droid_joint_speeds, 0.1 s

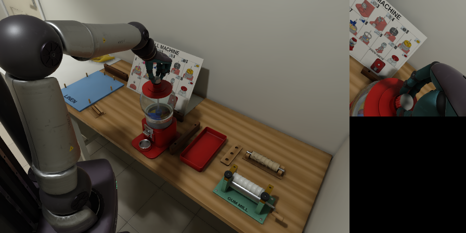R joints -43 8 15 101 -14 36 20, 332 412 326, -3 0 -100, 70 72 -2, 20, tips 15 29 124, 24 63 125, 6 65 125, -10 43 56, -22 42 51. Torso joints 686. Base. Camera 264 -356 823, 13 73 -67, 98 -18 0

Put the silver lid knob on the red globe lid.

[-0.76, 0.22, -0.41, -0.26, -0.89, 0.91, 2.21, 0.95, 0.000, 0.000, 0.000, 0.000, 0.000, 0.000, 0.000, 0.000, 0.000, 0.000, 0.000, 0.000, 0.000, 0.000, 0.000, 0.000, 0.000, 0.000, 0.00]
